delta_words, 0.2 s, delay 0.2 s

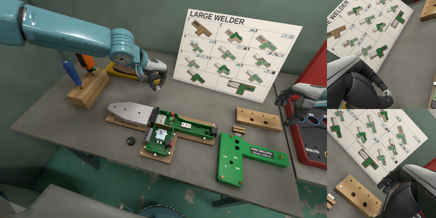R 366 362 256, 0 100 0, 28 0 96, 64, tips 15 7 124, 24 86 126, 6 87 126. L -23 407 415, 0 100 -1, -74 -1 -67, 5, tips 15 -32 124, 16 -60 125, 7 -44 65. Base. Head 16 53. Camera 1265, 0 80 60, 100 0 0

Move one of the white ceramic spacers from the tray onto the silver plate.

R down 1 open 1t500499500i500501500 L left 15 down 5 away 126 tipaway 1 ccw 11 close 1t500500500i500501500m500500500 B500500500 E500500
